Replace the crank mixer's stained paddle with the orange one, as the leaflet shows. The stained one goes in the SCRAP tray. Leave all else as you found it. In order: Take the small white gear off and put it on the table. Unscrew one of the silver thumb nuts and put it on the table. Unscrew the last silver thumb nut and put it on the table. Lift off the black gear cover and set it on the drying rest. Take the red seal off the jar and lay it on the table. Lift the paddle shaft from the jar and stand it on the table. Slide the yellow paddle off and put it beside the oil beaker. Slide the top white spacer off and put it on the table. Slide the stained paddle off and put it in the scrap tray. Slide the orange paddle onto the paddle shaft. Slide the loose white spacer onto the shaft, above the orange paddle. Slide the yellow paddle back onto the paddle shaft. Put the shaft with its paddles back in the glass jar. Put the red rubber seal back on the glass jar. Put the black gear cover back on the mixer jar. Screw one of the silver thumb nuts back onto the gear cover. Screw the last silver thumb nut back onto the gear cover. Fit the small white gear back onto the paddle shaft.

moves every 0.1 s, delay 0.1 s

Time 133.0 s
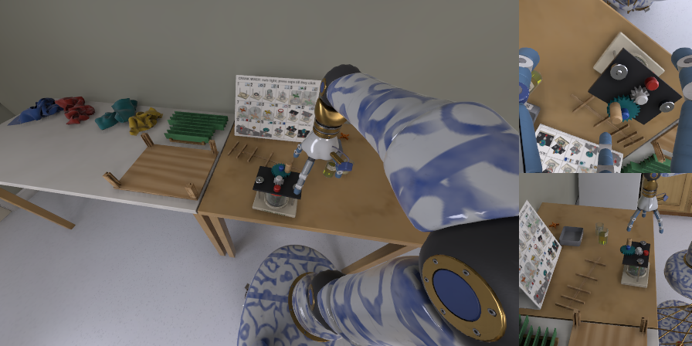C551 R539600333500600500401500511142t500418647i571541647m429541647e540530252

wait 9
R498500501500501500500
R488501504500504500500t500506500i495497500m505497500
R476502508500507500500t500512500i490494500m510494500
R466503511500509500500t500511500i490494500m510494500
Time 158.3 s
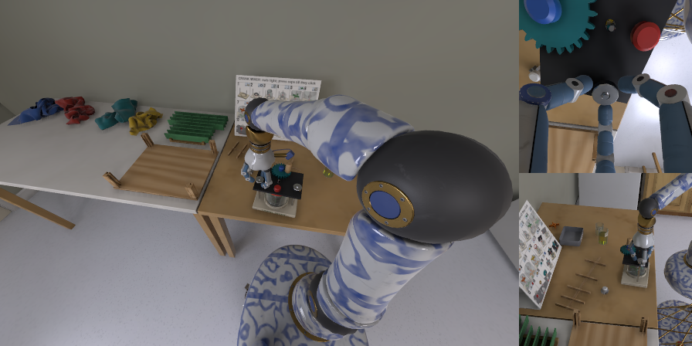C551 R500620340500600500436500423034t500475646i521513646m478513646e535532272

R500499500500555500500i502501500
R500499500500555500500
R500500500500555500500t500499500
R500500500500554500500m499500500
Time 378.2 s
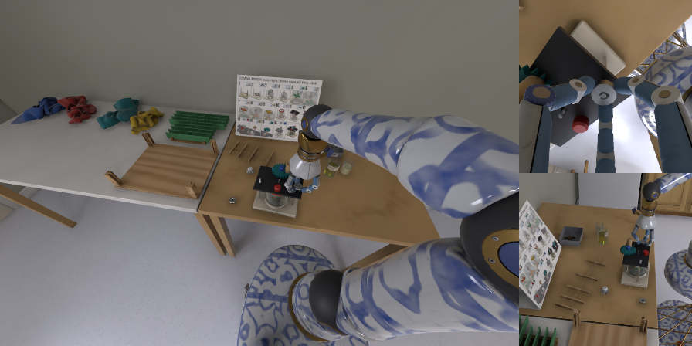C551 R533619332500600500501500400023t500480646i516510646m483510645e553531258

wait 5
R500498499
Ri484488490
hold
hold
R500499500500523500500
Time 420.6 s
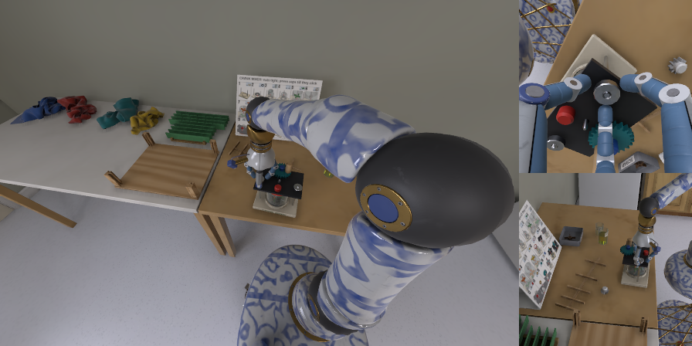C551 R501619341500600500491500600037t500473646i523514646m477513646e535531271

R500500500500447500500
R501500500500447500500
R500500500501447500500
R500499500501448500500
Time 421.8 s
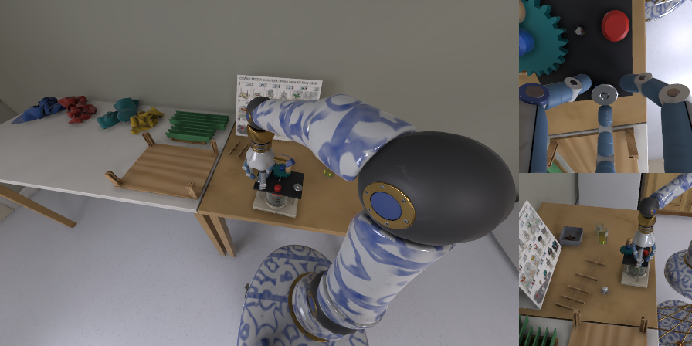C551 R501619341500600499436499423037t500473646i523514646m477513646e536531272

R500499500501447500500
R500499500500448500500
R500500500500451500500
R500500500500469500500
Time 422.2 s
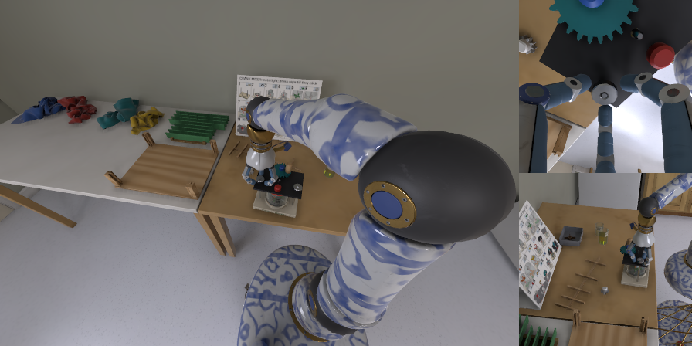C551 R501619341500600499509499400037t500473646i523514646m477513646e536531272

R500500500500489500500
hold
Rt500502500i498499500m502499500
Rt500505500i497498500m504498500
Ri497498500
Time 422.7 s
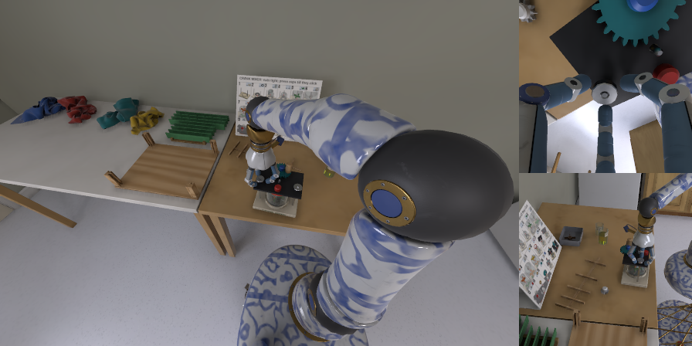C551 R501619341500600499527499404035t500474646i522513646m477513646e536532272

Rt500505500i496498500m504498500
Rt500505500i496498500m504498500
Rt500499500i496498500
Rt500501500i500499500m501499500
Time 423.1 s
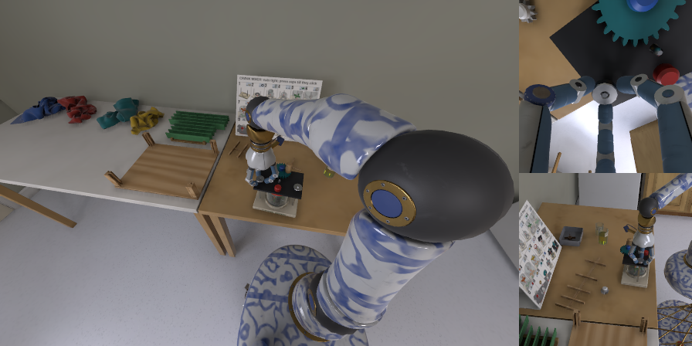C551 R501619341500600500527500404026t500479647i518511646m481511647e536532272

Rt500508496i493495496m508495496
Rt500515494i486492492m515491492
Rt500518491i481489489m519489488
Rt500512495i488493494m513492493
R501499499500503500500t500511495
R501499499500522500500m512492494
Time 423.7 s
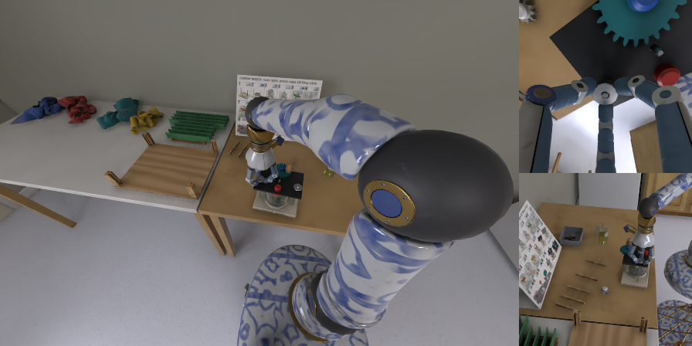C551 R501619341500600499526499403023t500480646i516510645m483510646e536531272

R501499500500542500500t500512495i488493494m513491493
R501499500500551500500t500514494i486492493m515490492
R501499500500553500500t500516493i484491491m517489490
R501499500500553500500t500516492i484490490m518488489
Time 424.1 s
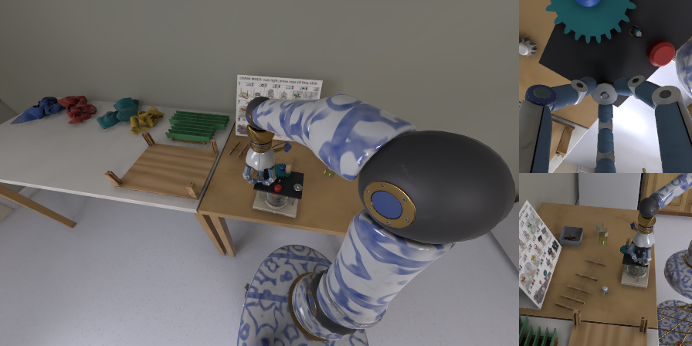C551 R501619341500600500468500405023t500480646i516510645m483510646e536531271

R501499500499554500500
R501499499499554500500
R501499499500553500500
R501499499500553500500
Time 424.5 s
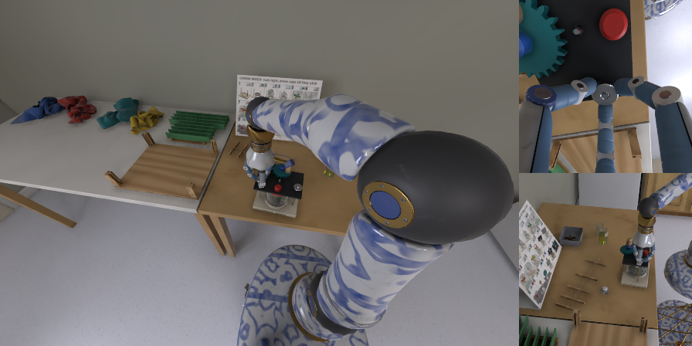C551 R501619341500600500410500456023t500481646i515510645m483510646e536531271

R501499500499554500500
R501499500499554500500
R501499499499553500500t500515493i485488491
R501499499500553500500
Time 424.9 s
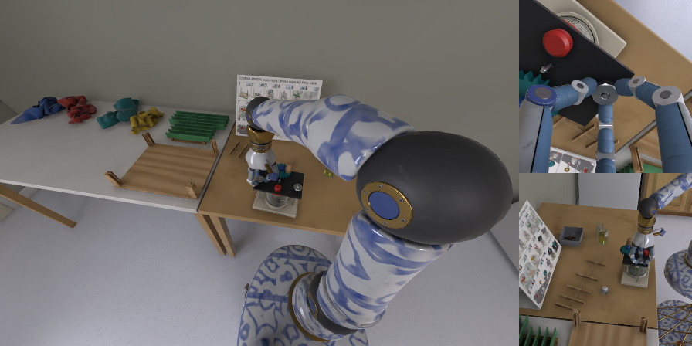C551 R501619341500600500405500532023t500481646i516511645m483510646e535531271

R501499499500554500500
R501499499500554500500
R501499499499553500500
R501499499499553500500
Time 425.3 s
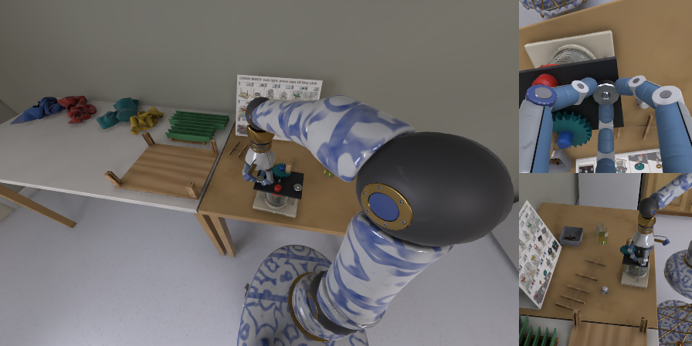C551 R501619341500600500456500590023t500481646i517510646m483511646e535531271

R500499499500553500500
R500499499500553500500
R500499499500554500500
R500499499500554500500i482489490m517487489
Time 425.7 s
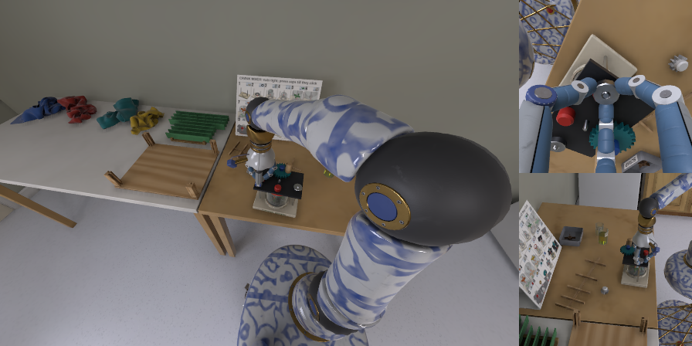C551 R501619341500600500532500595023t500481646i517510646m484511645e535531271

R500499499500553500500
R501499499500553500500
R501499499500553500500
R500499500500553500500
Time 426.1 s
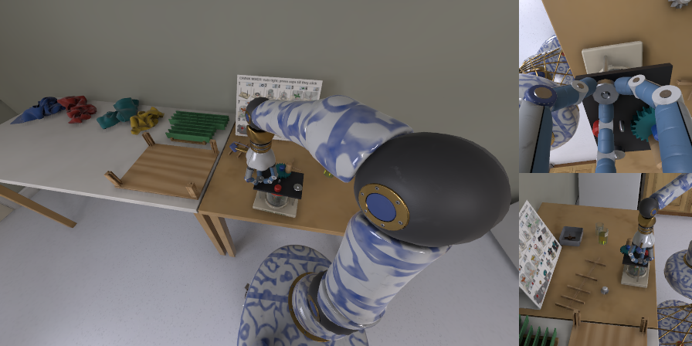C551 R501619341500600500590500544023t500481646i517510646m484510645e535531271

R500499500500554500500
R500499500500554500500
R500499500500553500500
R501499500500552500500
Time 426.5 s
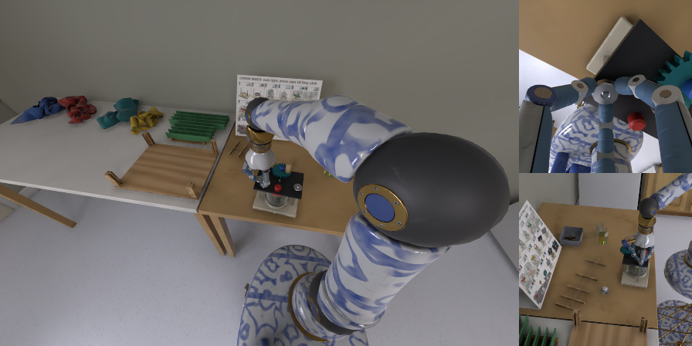C551 R501619341500600500595500467023t500480646i517510646m484510645e534531271

R501499500500549500500t500512495i486492493m512490493
R501499500500531500500t500504498i496497498m505497498
Rt500500499i501500500m500501500
Rt500499500i502501500m500501500
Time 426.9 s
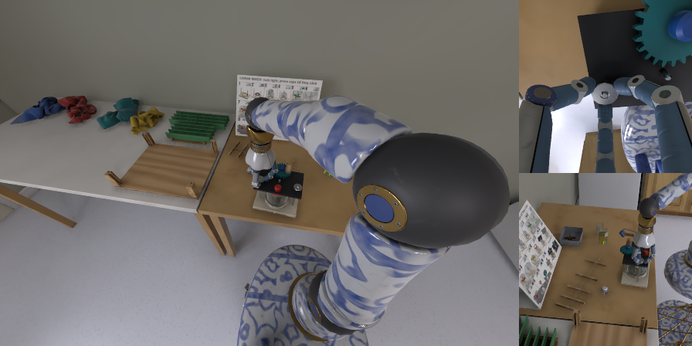C551 R501619341500600500562500422024t500479647i517510646m482510646e534531271

R500500500500495500500t500499500i502501500m499501500
R500500500500476500500t500499500i502501500m499501500
R500500500500455500500t500497499i503502500m497502499
R500499500500446500500m498502499
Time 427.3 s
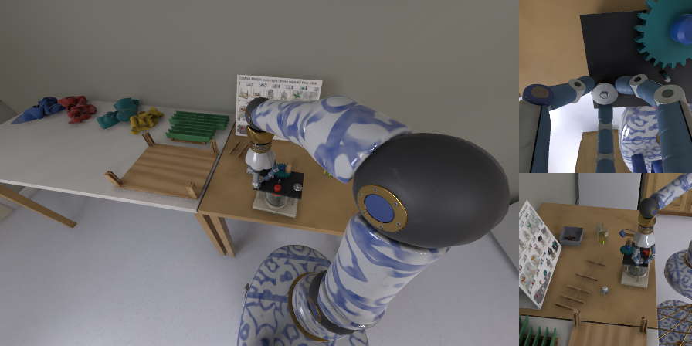C551 R501619341500600500579500439028t500477647i519511646m481511646e534531271

R500499500500444500500t500498500m499501500
R500500500500444500500t500498501i502501501m499501501
R500500500500444500500m498501501
R500500500500444500500
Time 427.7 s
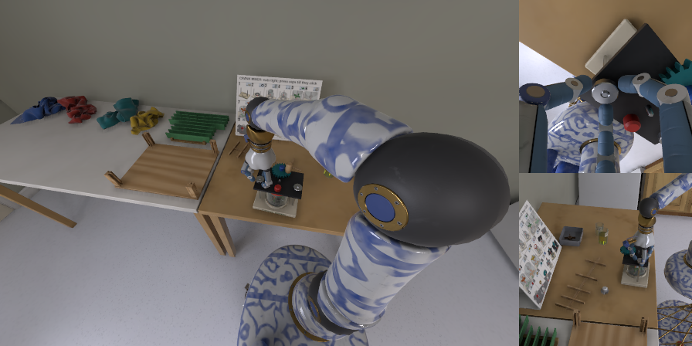C551 R501619341500600500599500517034t500474647i522512646m479513646e535531271

R501500500500444500500i501501500
R500500500500444500500
R500500500500444500500
R500500500500444500500m499500500
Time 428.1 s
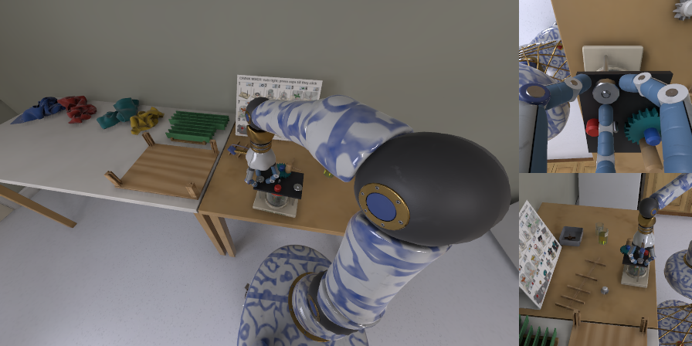C551 R501619341500600500553500585036t500473647i523513647m478513646e535531271

R500499500500444500500
R500499500500444500500
R500500500500444500500
R500500500500444500500
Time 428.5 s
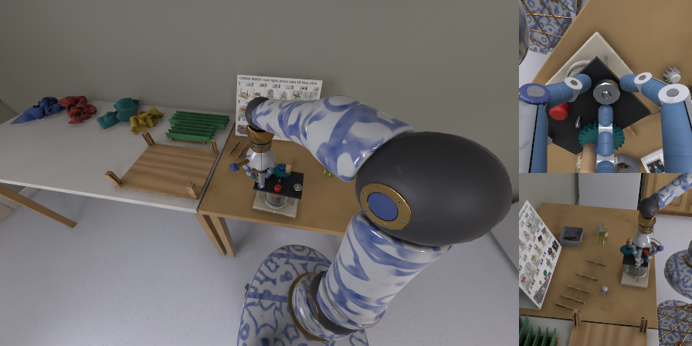C551 R501619341500600500473500596037t500473647i523514646m477513646e535531271

R500500500500444500500
R500500500500444500500
R500500500500444500500
R501499500500444500500
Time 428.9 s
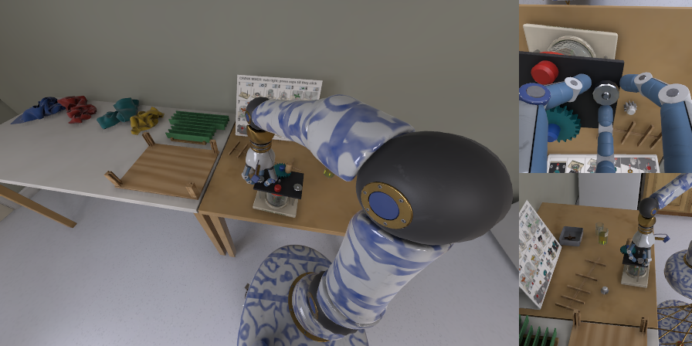C551 R501619341500600500411500545037t500473647i523514646m477513646e535531272

R500499500500444500500
R500500500500444500500
R500500500501444500500
R500500499501444500500
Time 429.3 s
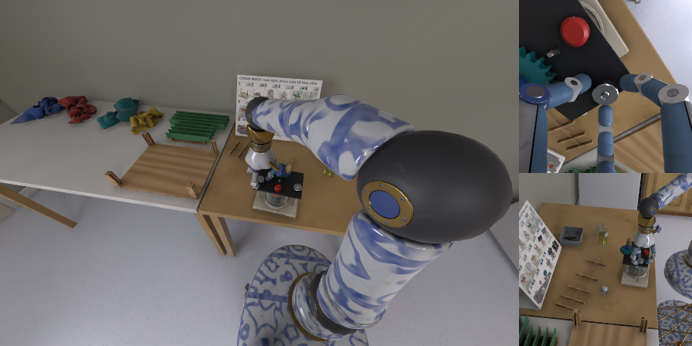C551 R501619341500600500407500464037t500473647i523514646m477513646e536531272

R500500499500444500500
R500500500500444500500
R500500500500444500500
R500499500501445500500
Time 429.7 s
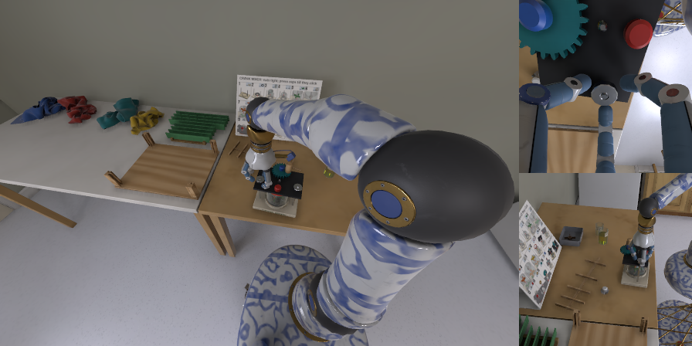C551 R501619340500600500464500407037t500473647i523514646m477513646e536531272

R500499500501448500500
R500500500500467500500
R501500500500488500500
hold
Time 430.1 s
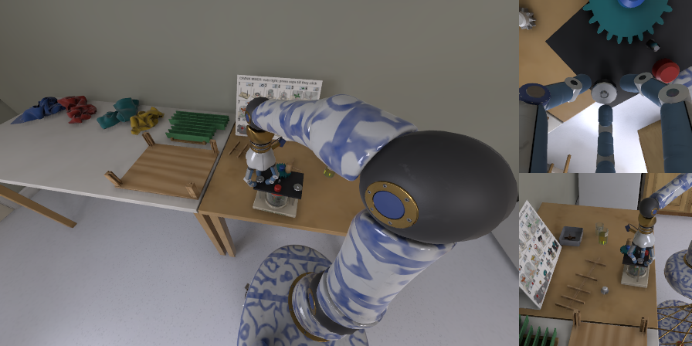C551 R501619341500600500523500403037t500473647i523514646m477513646e536531272

Rt500503500i498498500m502499500
Rt500506500i496497500m504498500
hold
Rt500506500i496498500m504498500
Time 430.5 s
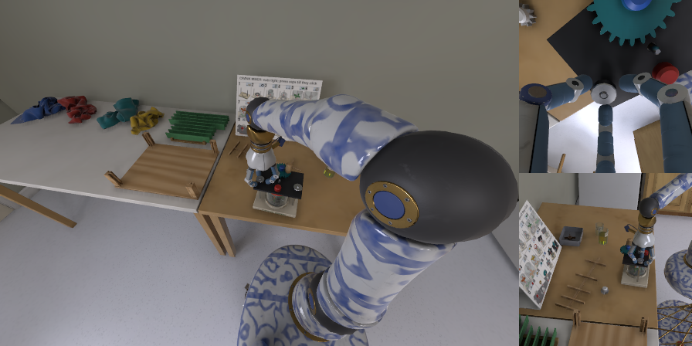C551 R501619341500600500523500403031t500477647i521512647m479512646e536531272

Rt500500499i496498500m504498500
Rt500500499i496498500m504498500
Rt500505498i497498499m502498499
Rt500513496i490494495m509494495
Rt500518493i483490490m516490491
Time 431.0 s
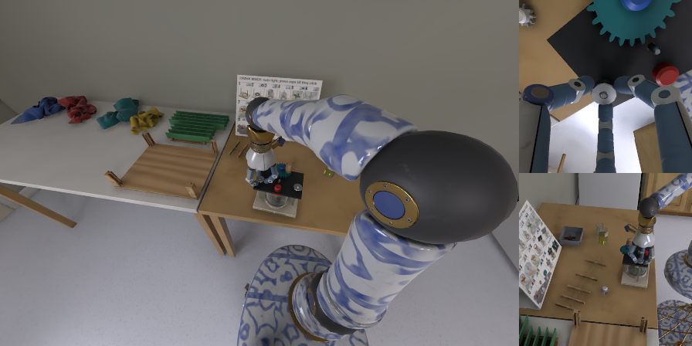C551 R501619341500600500523500403024t500480647i517509646m483510646e536531272

Rt500519491i481489488m519489489
Rt500518492
Rt500517492i482490489
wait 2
R500499499499522500500
R500499499499543500500
R500500499500552500500
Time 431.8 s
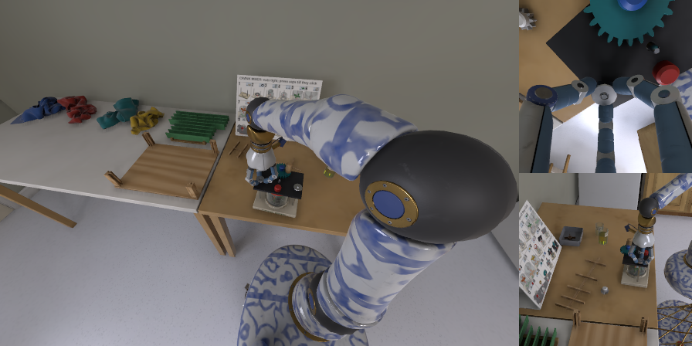C551 R501619341500600500502500400022t500480647i516509646m483510646e536531272

R500499499500552500500
R500499500499552500500
R500500500499553500500
R500499500500553500500i482491490m517487489
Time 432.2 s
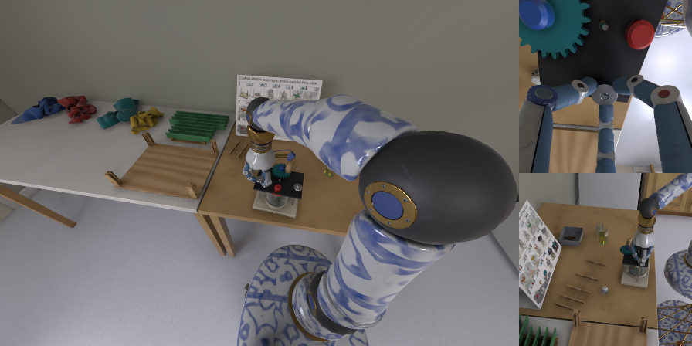C551 R501619341500600500431500427022t500481646i516509646m483511646e536531272

R500499500500552500500
R500500500500552500500
R500499500499553500500
R501499500499553500500
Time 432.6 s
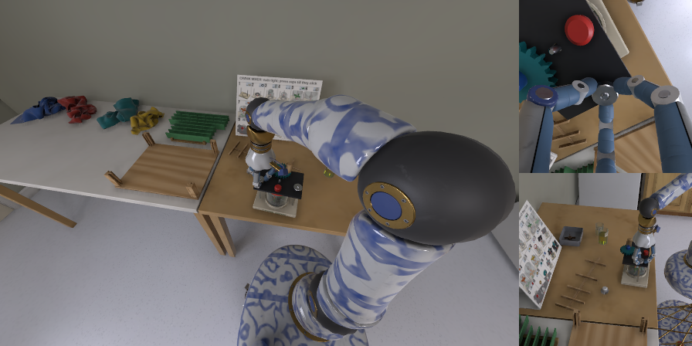C551 R501619341500600500401500487022t500481646i516509646m483511646e536531271

R501500500500552500500
R501499500500552500500
R501499500500553500500
R501500500500553500500t500515493i481491489m518486489
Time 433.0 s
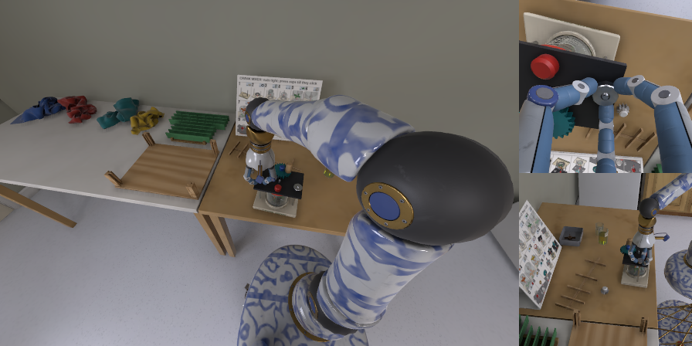C551 R501619341500600500426500568022t500482646i516509646m483511646e535531271

R501499500500552500500
R502499500499552501500
R502500500500553501500
R502500500500553500500
